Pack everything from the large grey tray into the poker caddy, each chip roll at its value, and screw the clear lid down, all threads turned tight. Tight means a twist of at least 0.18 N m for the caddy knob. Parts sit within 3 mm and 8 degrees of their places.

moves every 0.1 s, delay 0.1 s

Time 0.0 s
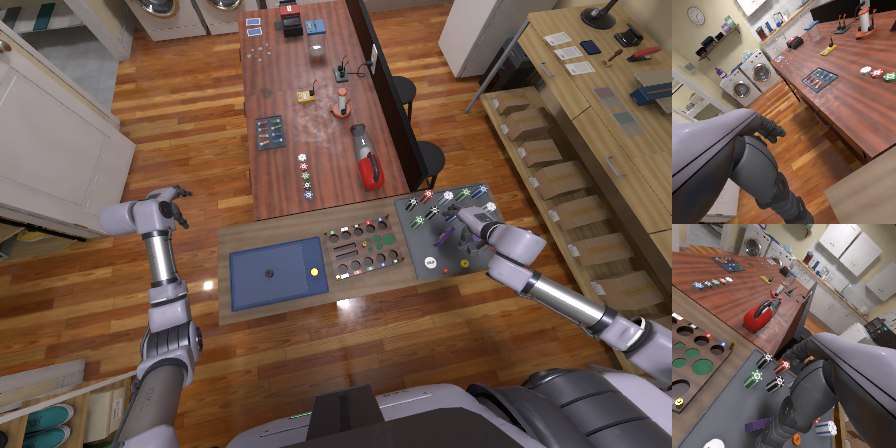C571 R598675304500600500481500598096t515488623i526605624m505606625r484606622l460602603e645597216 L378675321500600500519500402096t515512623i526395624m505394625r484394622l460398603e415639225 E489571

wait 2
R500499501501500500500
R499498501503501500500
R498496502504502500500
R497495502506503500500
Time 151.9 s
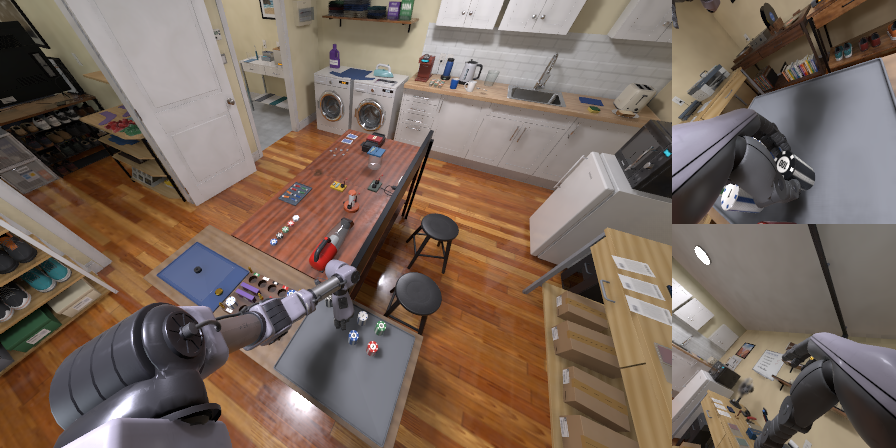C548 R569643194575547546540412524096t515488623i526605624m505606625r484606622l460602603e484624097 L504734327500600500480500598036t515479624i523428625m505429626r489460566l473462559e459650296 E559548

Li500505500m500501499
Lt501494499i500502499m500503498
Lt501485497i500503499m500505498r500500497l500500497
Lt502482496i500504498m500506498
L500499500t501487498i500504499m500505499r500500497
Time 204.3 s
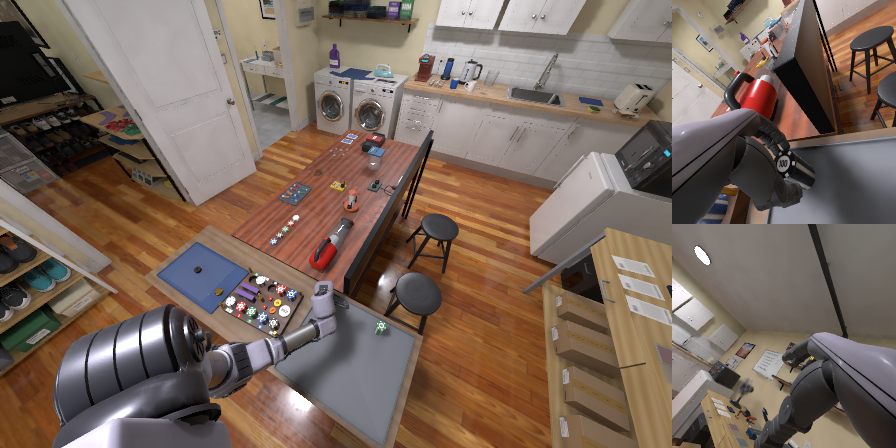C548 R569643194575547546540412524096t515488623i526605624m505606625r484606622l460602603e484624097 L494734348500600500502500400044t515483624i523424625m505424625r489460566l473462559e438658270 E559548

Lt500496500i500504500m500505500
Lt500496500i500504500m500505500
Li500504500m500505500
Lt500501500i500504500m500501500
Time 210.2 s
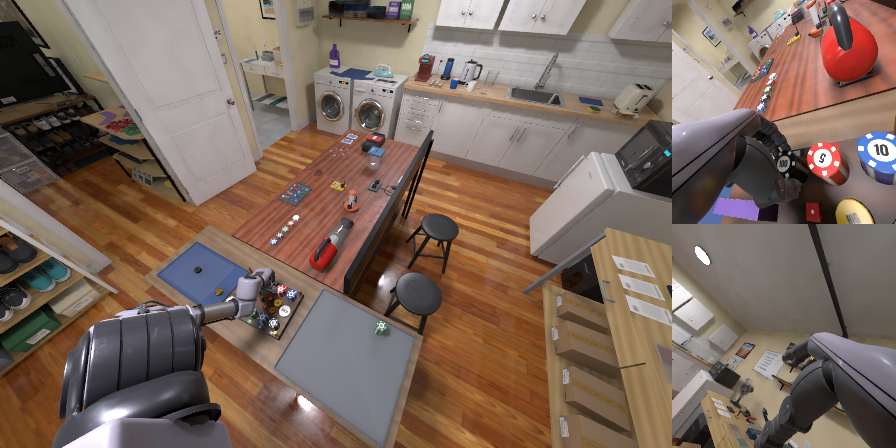C548 R569643194575547546540412524096t515488623i526605624m505606625r484606622l460602603e484624097 L428733362500600500503500400036t515480624i523428625m505429625r488457556l472461551e392633285 E559548

L503485498500501500500t500505500i501494500m500494500r500502505l500501504
L512479495500503500500t500504500m500495500r500501505
L525479491500506500500r500501505l500501505
L543485485500511500500m500499500r500501505l500501505
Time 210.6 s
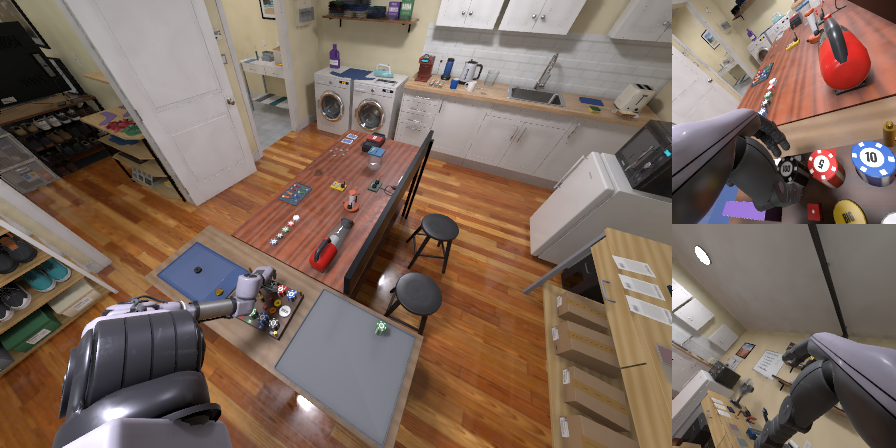C548 R569643194575547546540412524096t515488623i526605624m505606625r484606622l460602603e484624097 L435725359500600501497501400047t515484624i523422625m505423625r489459562l473462556e388629287 E559548

L556492480500514500500r500501505
L563496477500516500500
L564497476500516500500l500500501
L563497477499516500500
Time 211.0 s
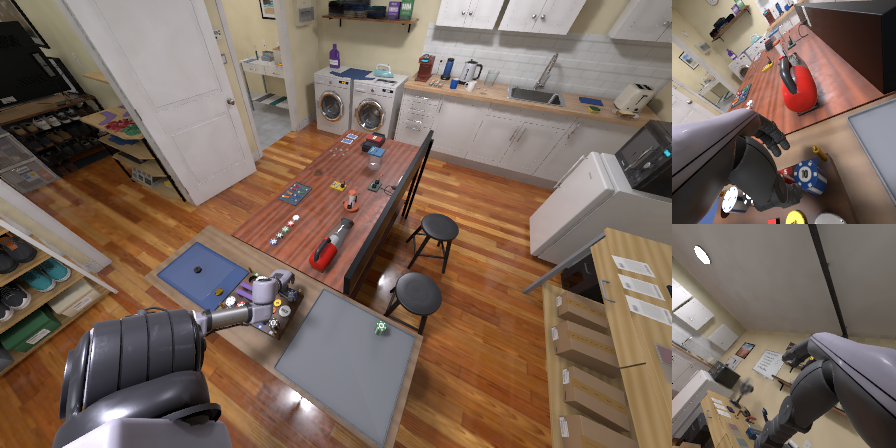C548 R569643194575547546540412524096t515488623i526605624m505606625r484606622l460602603e484624098 L457723352500600501477501403048t515485624i523422625m505422625r489460566l473462559e395638280 E559548

L564497476499516500500
L564496477500516500500
L564496476500516500500
L564496477500517499500
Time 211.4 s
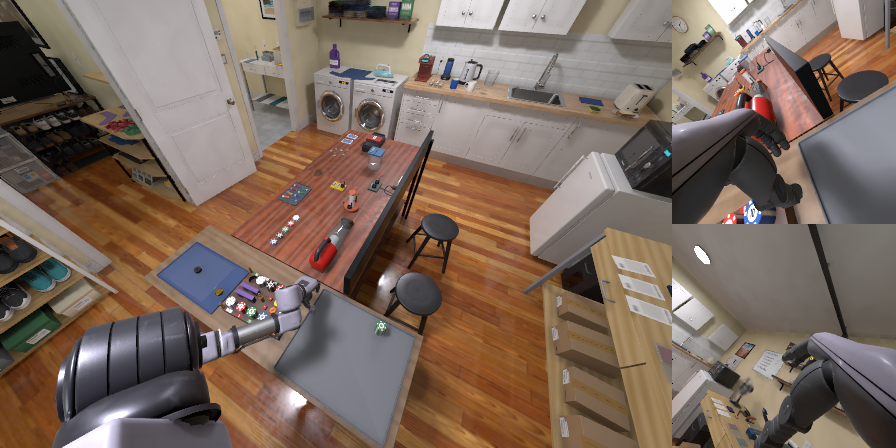C548 R569643194576547545540412524096t515488623i526605624m505606625r484606622l460602603e484624098 L483722342500600500456500410048t515485624i523422625m505422625r489460566l473462559e412651270 E559548

L564497477500517499500
L563497477500516500500
L564497476499516500500
L563496477499516500500
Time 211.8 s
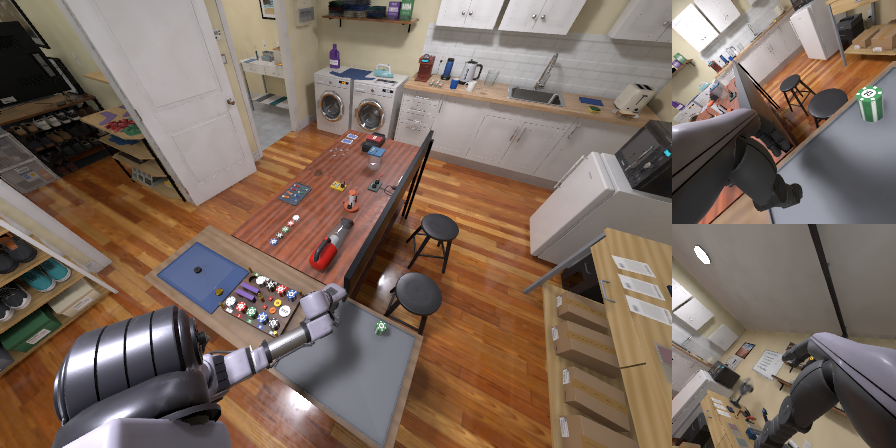C548 R569643194576547545540412524096t515488623i526605624m505606625r484606622l460602603e484624098 L509720333500600500437500423048t515485624i523422625m505422625r489460566l473462559e433658262 E559548

L563497477500516500500
L565496476500517499500
L562498477500516500500
L552504481500513500500
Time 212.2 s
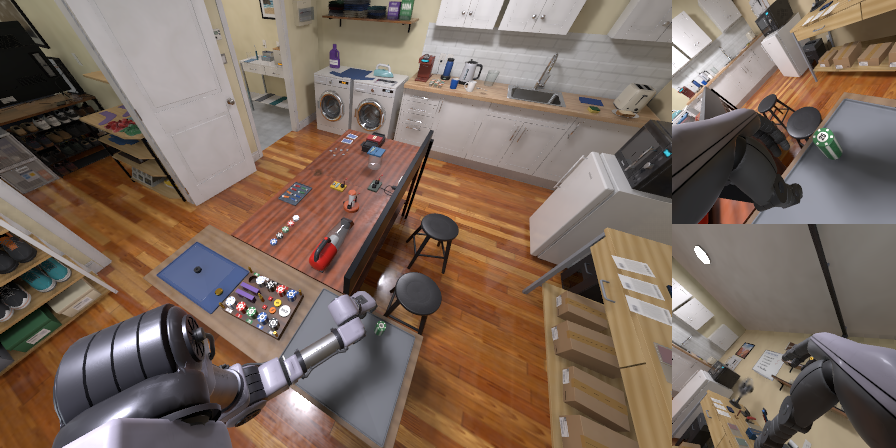C548 R569643194576547546540412524096t515488623i526605624m505606625r484606622l460602603e484624098 L535719324500600500421500439048t515485624i523422625m505422625r489460566l473462559e454659258 E559548

L540512485500510500500
L521518491500506499500
L509518496
L501513499
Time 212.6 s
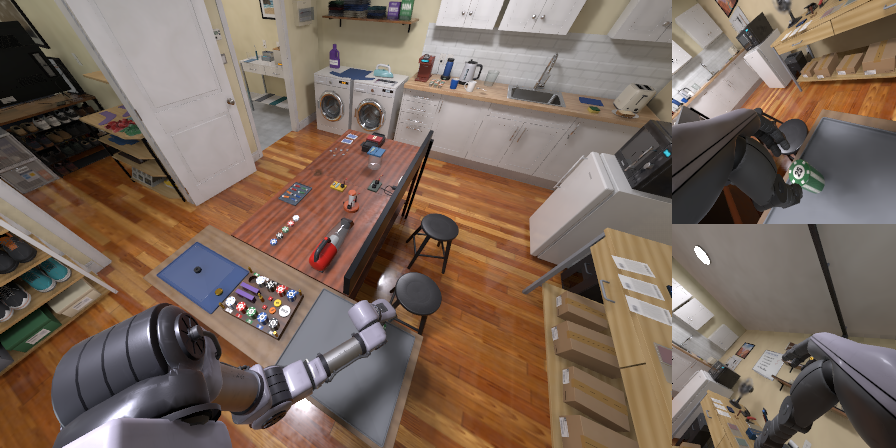C548 R569643194575547546540412524096t515488623i526605624m505606625r484606622l460602603e484624098 L547725319500600500415500447048t515485624i523422625m505422625r489460566l473462559e464658258 E559548

L500505501500500500500
hold
hold
hold
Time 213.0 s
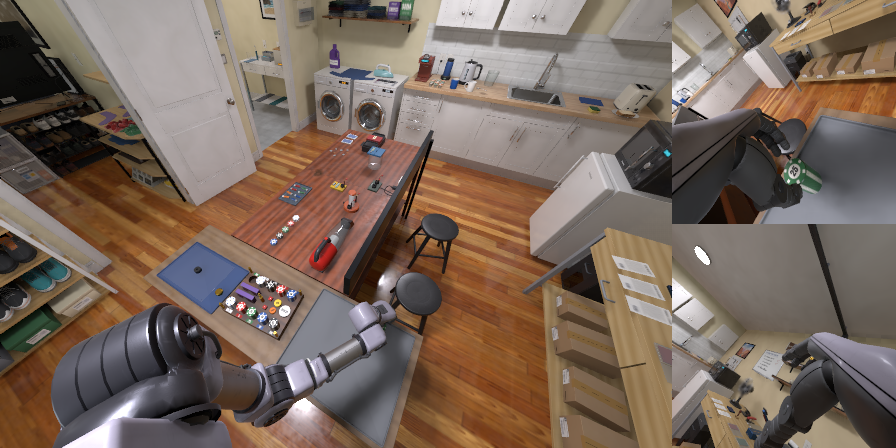C548 R569643194575547546540412524096t515488623i526605624m505606625r484606622l460602603e484624097 L547726320500600500415500447048t515485624i523422625m505422625r489460566l473462559e465658259 E559548

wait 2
L499504500
L499509500
L499512500
L500512500
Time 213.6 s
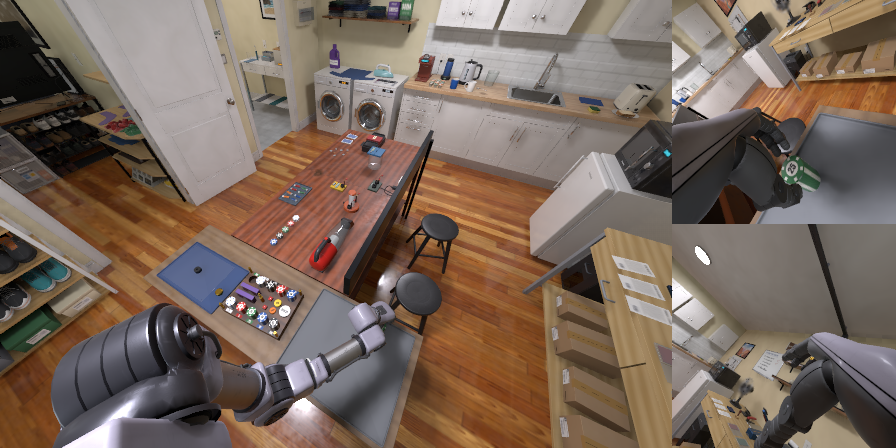C548 R569643194575547546540412524096t515488623i526605624m505606625r484606622l460602603e484624097 L546729320500600500415500447048t515485624i523422625m505422625r489460566l473462559e465658259 E559548

L500513500
L500512500500501500500
L500507500
hold
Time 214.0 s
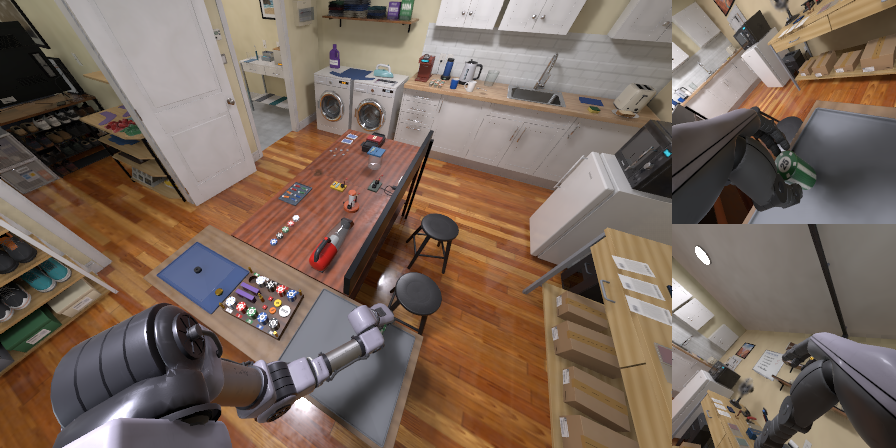C548 R569643194575547546540412524096t515488623i526605624m505606625r484606622l460602603e484624097 L546734320500600500415500448048t515485624i523422625m505422625r489460566l473462559e466657261 E559548

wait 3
Lt500498500i500501500m500502500
Lt500495500i500504500m500505500
Lm500505500
Lt500496500i500504500m500505500
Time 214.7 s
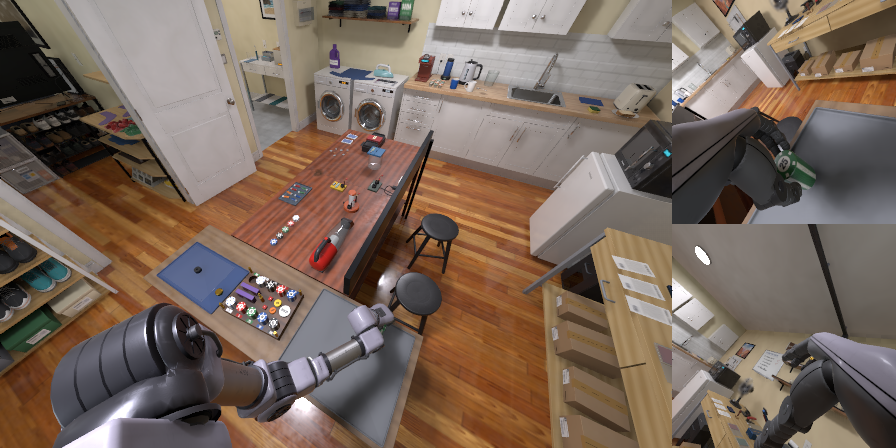C548 R569643194575547546540412524096t515488623i526605624m505606625r484606622l460602603e484624097 L546734320500600500415500448040t515481624i523425625m505426625r489460566l473462559e466657261 E559548

Lt500496500i500504500m500505500
Li500504500m500505500
Lt500496500i500504500m500501500
Lt501500500i500499500m500501499
Lt501493499i500501500m500504499r500500499l500500499
Lt501487497i500505499m500508498r500500497l500500497
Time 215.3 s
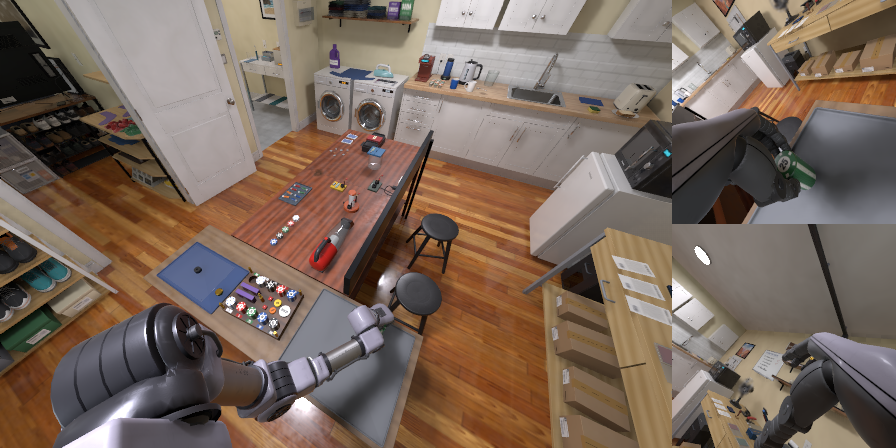C548 R569643194575547546540412524096t515488623i526605624m505606625r484606622l460602603e484624097 L546734320500600500415500448035t515479624i523428625m505430625r489460566l473462559e466657261 E559548

Lt501483496i499508498m500509497
L500493500r500500497
L500485500t501483496i499508499m500510497r500500497l500500498
L498472501500498500500l500500498
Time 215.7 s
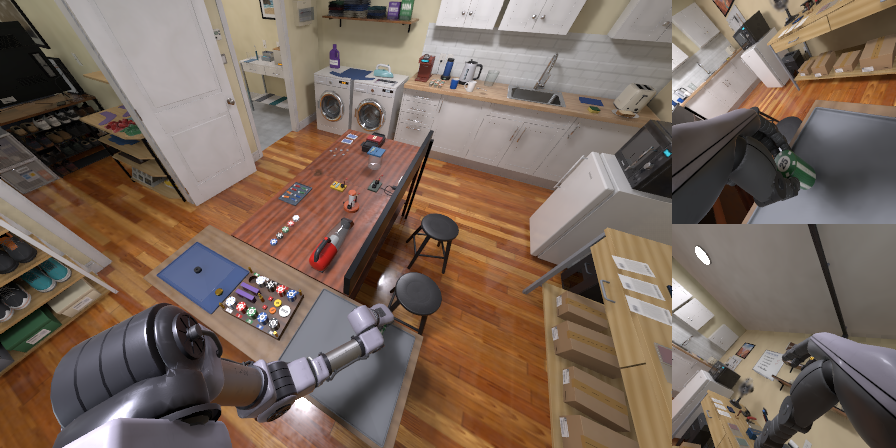C548 R569643194575547546540412524096t515488623i526605624m505606625r484606622l460602603e484624097 L546732319500600500415500448032t515477624i523430625m505431625r489460562l473462556e465658260 E559548

L494464503500496500500r500500497l500500498
L482459508500490500500l500499498
L469463513500483500500r500499497l500499498
L454473518500474500500
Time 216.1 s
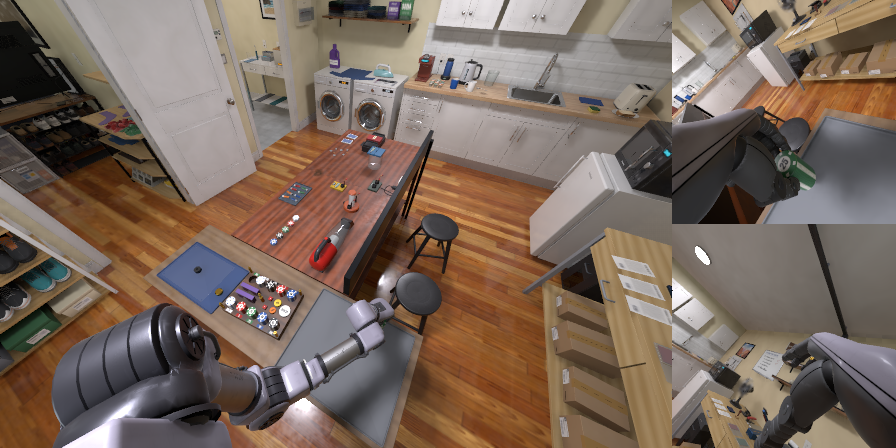C548 R569643194575547546540412524096t515488623i526605624m505606625r484606622l460602603e484624097 L541718321501600500420501440032t515477624i523430625m505431626r489460559l473462554e458659256 E559548

L445484521500469500500r500499498l500499498
L440492523500467500500
L438494525500465501500
L438495525500465501500r500499499l500499499
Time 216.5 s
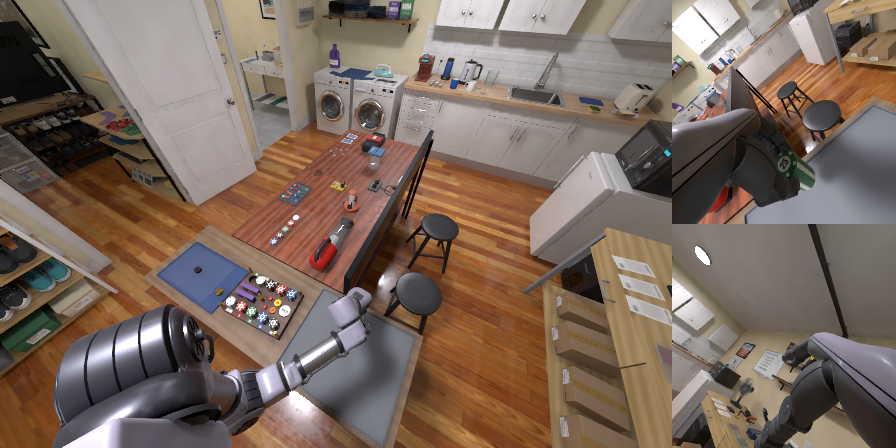C548 R569643194575547546540412525096t515488623i526605624m505606625r484606622l460602603e484624097 L519712330501600500453500412032t515477624i523430625m505431626r488458557l472461552e443659256 E559548

L440495524500466501500
L437495525500465501500
L439495525501465501500
L439494525501465501500
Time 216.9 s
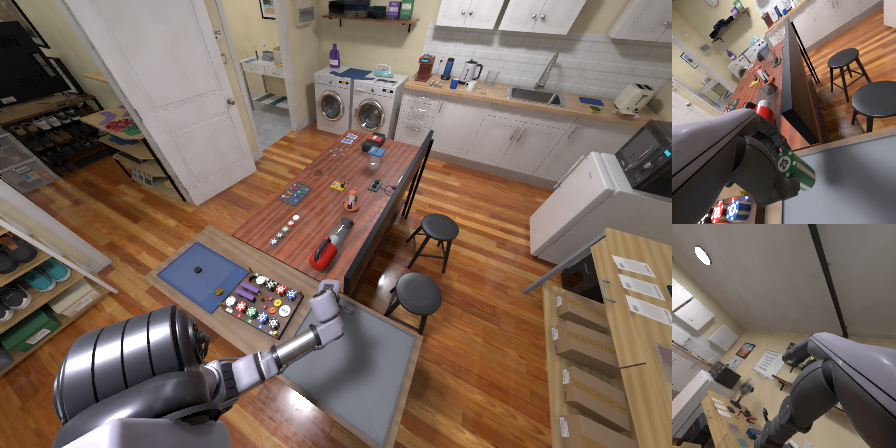C548 R569643194575547546540412525096t515488623i526605624m505606625r484606622l460602603e484624097 L491710340501600500506500400032t515477624i523430625m505431626r488458556l472460551e428657264 E559548

L439495524500465501500
L438495525500465501500
L439495524500466501500
L438494524500465501500
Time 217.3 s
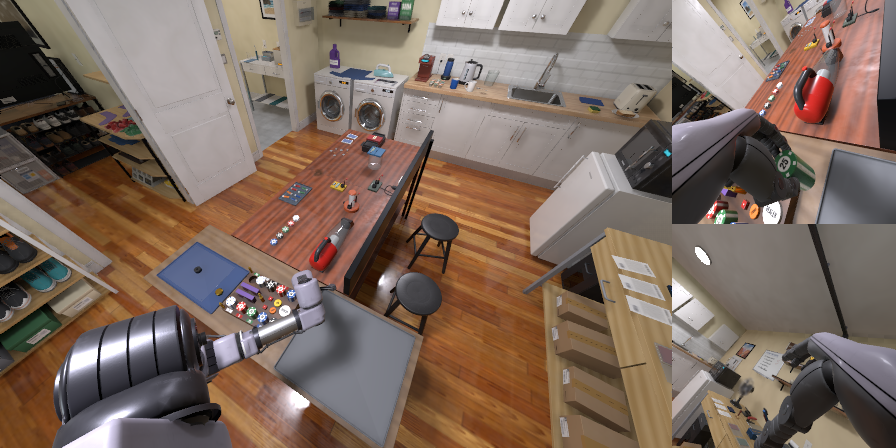C548 R569643194575547546540412525096t515488623i526605624m505606625r484606622l460602603e484624097 L466708349501600500552500415032t515477624i523430625m505431626r488458556l472460551e414650277 E559548

L436494525500465501500
L438494526500465501500
L436494526500465501500
L437493525500465501500
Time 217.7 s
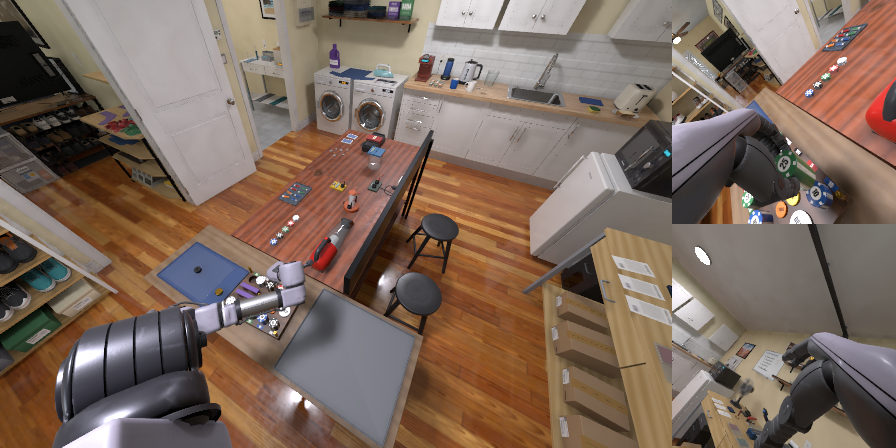C548 R569643194575547546540412525096t515488623i526605624m505606625r484606622l460602603e484624097 L444706358501600501583500444032t515477624i523430625m505431626r488457556l472460551e401636295 E559548

L438494524499466501500
L438495525499465501500
L441498524500467501500
L450509520500472500500
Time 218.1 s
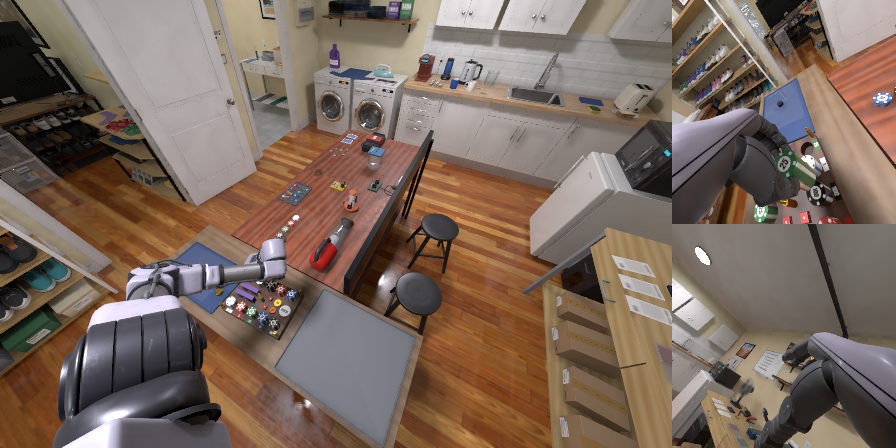C548 R569643194575547546540412524096t515488623i526605624m505606625r484606622l460602603e484624097 L416705368500600501600500495032t515477624i523430625m505431626r488457556l472460551e395617311 E559548

L459520516500477500500
L475528509500485500500
L485532506500491501500
L494531502
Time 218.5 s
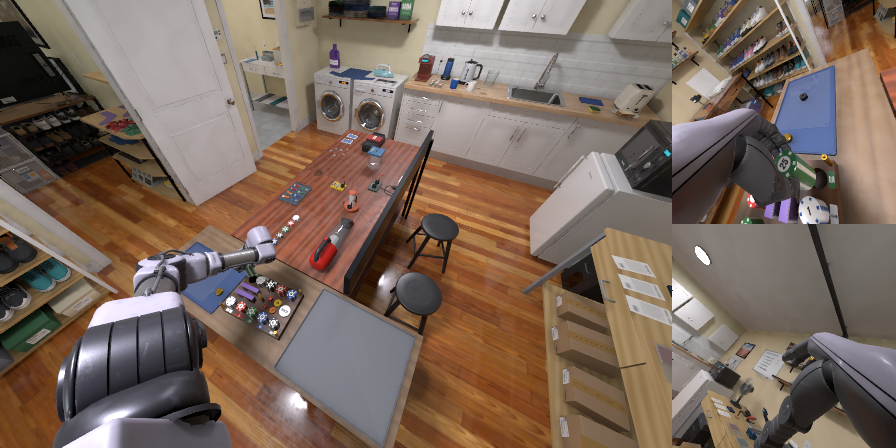C548 R569643194575547546540412524096t515488623i526605624m505606625r484606622l460602603e484624098 L404713373500600500598500518032t515477624i523430625m505431626r488457556l472460551e403626310 E559548

L499527500
L500519500
L501514500
L501507500
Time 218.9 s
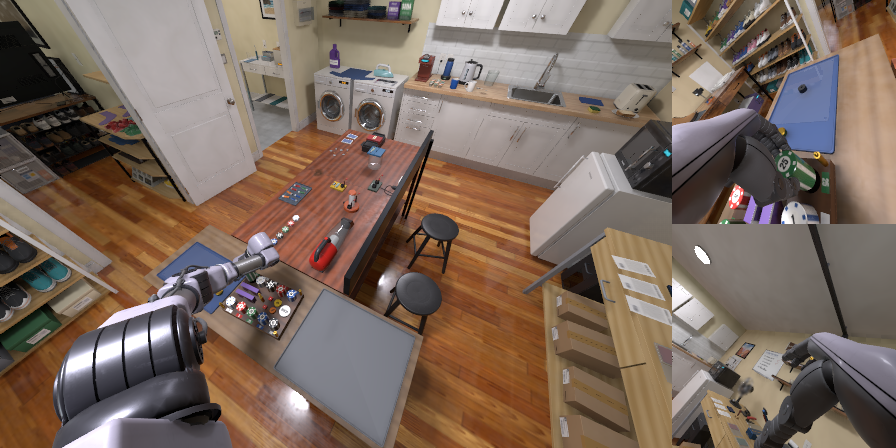C548 R569643194575547546540412524096t515488623i526605624m505606625r484606622l460602603e484624098 L403723373500600500598500520032t515477624i523430625m505431626r488458556l472460551e412634308 E559548

L500502500500500500500
L500499501
hold
hold
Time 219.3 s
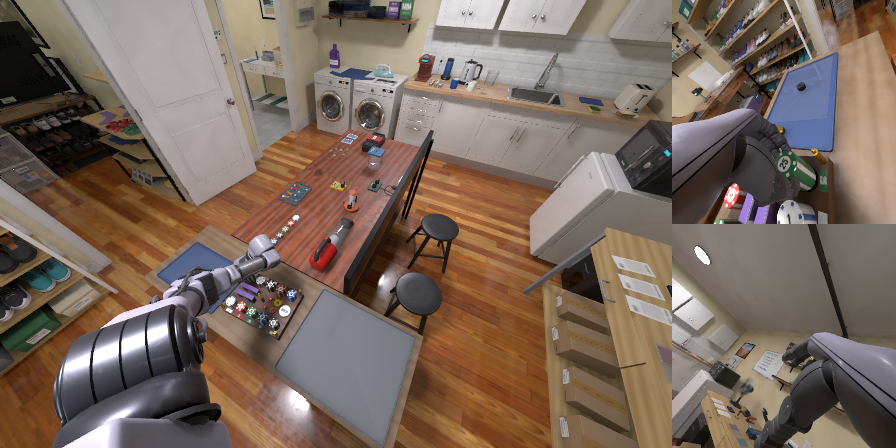C548 R569643194575547546540412524096t515488623i526605624m505606625r484606622l460602603e484624097 L403724373500600500598500520032t515477624i523430625m505431626r488458556l472460551e413635308 E559548

hold
hold
L500501500
L500502500
L500503500t500483496m500509497
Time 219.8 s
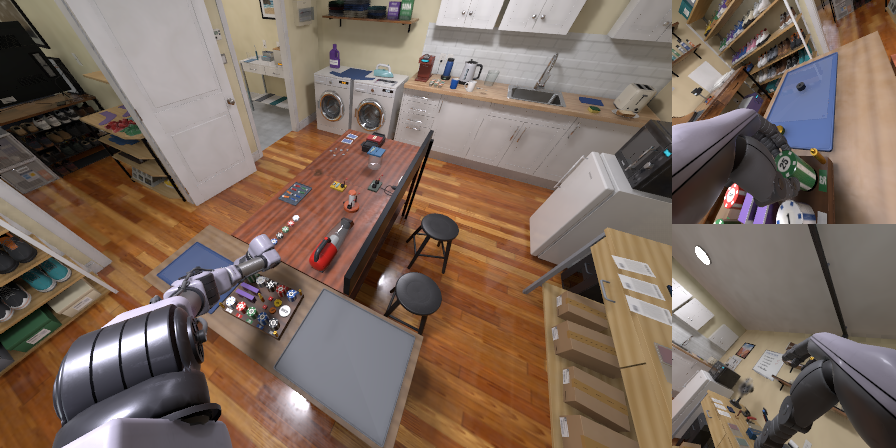C548 R569643194575547546540412524096t515488623i526605624m505606625r484606622l460602603e484624097 L403725373500600500598500520032t515477624i523430625m505431626r488457556l472460551e413635308 E559548

L499503500
L500504500
L500504500
hold
